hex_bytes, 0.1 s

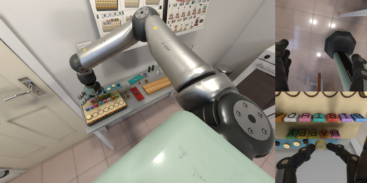R -279 535 411, -18 95 24, -81 0 -59, 23, tips 0 -21 145, 23 95 136, 0 19 146, -23 93 137. L -480 401 -48, 0 100 0, 80 0 61, 126, tips 0 76 145, 23 -74 147, 0 -74 147, -23 -74 147. Base. Head -37 51. Camera 661, 0 77 63, 100 0 0

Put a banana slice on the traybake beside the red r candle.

90B85B7CD7DC7FC78DEFB800800800800800800800800800800800800800800800800800800000800800800800800800800800800800800800800800800800800
